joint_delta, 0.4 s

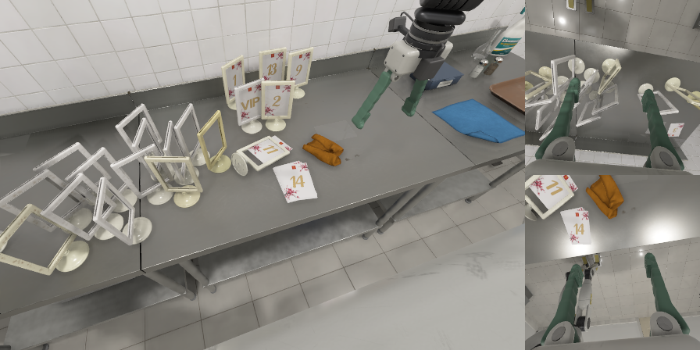R joints -13 133 30 116 -64 26 145, 467 -426 306, 0 0 -100, 0 -100 0, 124. L joints -13 132 32 113 -67 27 142, 474 438 319, 0 0 -100, 0 100 0, 124. Torso joints 523. Camera 153 -23 656, 56 -18 -81, -31 -95 0

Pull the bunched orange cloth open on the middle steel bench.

R514501494505504501503500 L518499503502490508498500 T494
